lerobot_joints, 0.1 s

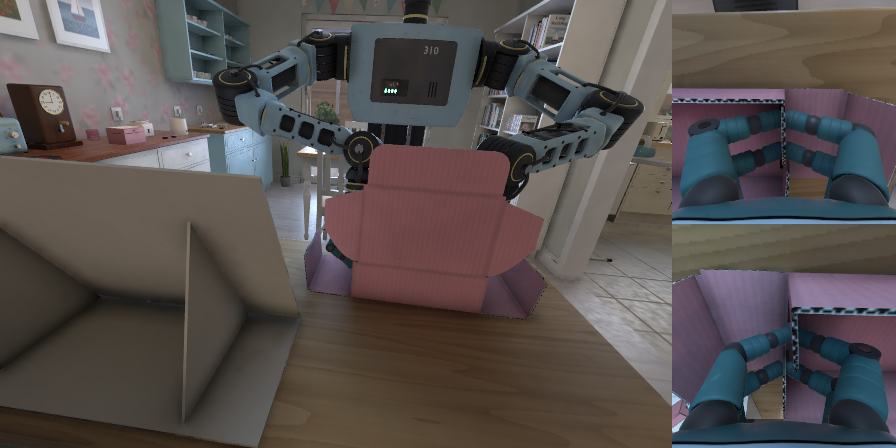R joints 63 38 -94 107 51 -75 -12, 439 -113 24, 21 -1 -98, 5 100 0, 0, tips 19 2 124, 19 15 119, -19 7 117, -19 -7 116. L joints 63 32 -87 92 74 -85 -35, 424 112 31, -16 1 -99, 9 100 0, 0, tips 19 6 107, 19 -7 108, -19 -6 107, -19 6 107. Torso joints 757. Base. Camera 958 -128 323, -92 -4 -38, -7 100 5
{"right_j1.pos": 63.4, "right_j2.pos": 37.9, "right_j3.pos": -93.9, "right_j4.pos": 106.6, "right_j5.pos": 51.3, "right_j6.pos": -74.7, "right_j7.pos": -11.7, "right_grip.pos": 0, "right_thumb_x.pos": 18.5, "right_thumb_y.pos": 2.3, "right_thumb_z.pos": 123.6, "right_index_x.pos": 18.6, "right_index_y.pos": 15.2, "right_index_z.pos": 118.7, "right_middle_x.pos": -18.6, "right_middle_y.pos": 7.3, "right_middle_z.pos": 116.6, "right_ring_x.pos": -18.6, "right_ring_y.pos": -6.6, "right_ring_z.pos": 115.5, "left_j1.pos": 63.0, "left_j2.pos": 31.8, "left_j3.pos": -86.8, "left_j4.pos": 91.6, "left_j5.pos": 74.2, "left_j6.pos": -84.9, "left_j7.pos": -34.8, "left_grip.pos": 0, "left_thumb_x.pos": 18.6, "left_thumb_y.pos": 5.6, "left_thumb_z.pos": 107.3, "left_index_x.pos": 18.6, "left_index_y.pos": -6.7, "left_index_z.pos": 107.7, "left_middle_x.pos": -18.6, "left_middle_y.pos": -6.2, "left_middle_z.pos": 107.1, "left_ring_x.pos": -18.6, "left_ring_y.pos": 6.2, "left_ring_z.pos": 107.1, "t1.pos": 757.3, "forward.pos": 0.0, "left.pos": 0.0, "turn_left.pos": 0.0}

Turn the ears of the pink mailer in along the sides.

{"right_j1.pos": 63.3, "right_j2.pos": 37.7, "right_j3.pos": -93.9, "right_j4.pos": 106.1, "right_j5.pos": 51.5, "right_j6.pos": -74.4, "right_j7.pos": -12.0, "right_grip.pos": 0, "right_thumb_x.pos": 18.6, "right_thumb_y.pos": 20.1, "right_thumb_z.pos": 108.8, "right_index_x.pos": 18.6, "right_index_y.pos": 0.0, "right_index_z.pos": 111.7, "right_middle_x.pos": -18.6, "right_middle_y.pos": -2.1, "right_middle_z.pos": 111.5, "right_ring_x.pos": -18.6, "right_ring_y.pos": 1.7, "right_ring_z.pos": 111.2, "left_j1.pos": 63.0, "left_j2.pos": 31.7, "left_j3.pos": -86.8, "left_j4.pos": 91.2, "left_j5.pos": 74.5, "left_j6.pos": -85.1, "left_j7.pos": -35.0, "left_grip.pos": 0, "left_thumb_x.pos": 18.6, "left_thumb_y.pos": 0.1, "left_thumb_z.pos": 102.8, "left_index_x.pos": 18.6, "left_index_y.pos": 2.8, "left_index_z.pos": 99.2, "left_middle_x.pos": -18.6, "left_middle_y.pos": 1.8, "left_middle_z.pos": 101.1, "left_ring_x.pos": -18.6, "left_ring_y.pos": -1.8, "left_ring_z.pos": 100.6, "t1.pos": 757.1, "forward.pos": 0.0, "left.pos": -0.1, "turn_left.pos": 0.0}
